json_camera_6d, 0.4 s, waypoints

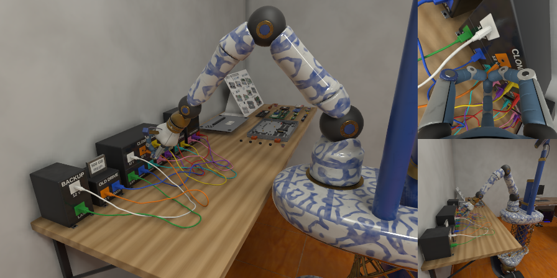R -204 51 1014, -58 61 55, 1 -66 75, 4, tips 0 -10 133, 9 5 131, -8 6 133. Base. Camera 494, -4 -94 -34
{"arm": {"position": [-0.204, 0.051, 1.014], "rotation": [-0.817, -0.438, -0.375, 0.013, -0.664, 0.748], "gripper": 0.004, "thumb": [0.000, -0.010, 0.133], "index": [0.009, 0.005, 0.131], "middle": [-0.008, 0.006, 0.133]}, "base": [0.000, 0.000, 0.000]}

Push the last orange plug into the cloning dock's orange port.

{"arm": {"position": [-0.213, 0.049, 1.018], "rotation": [-0.813, -0.449, -0.371, 0.010, -0.649, 0.761], "gripper": 0.002, "thumb": [0.000, -0.008, 0.132], "index": [0.009, 0.005, 0.132], "middle": [-0.006, 0.004, 0.132]}, "base": [0.000, 0.000, 0.000]}
